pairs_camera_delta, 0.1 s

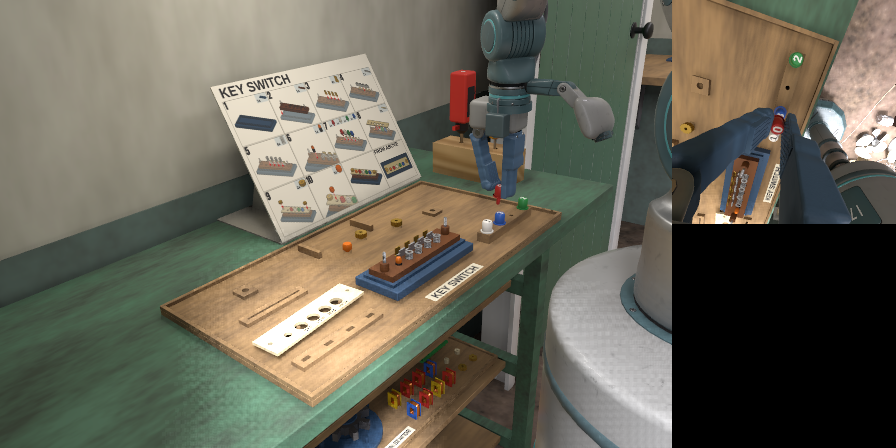R 283 -59 981, 7 92 40, 73 23 -65, 14. Camera 442, -6 -91 -40

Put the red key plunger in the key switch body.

position x=-49 y=+11 z=-39 rotation rx=-0.7 ry=+0.1 rz=-0.4 grip=-6
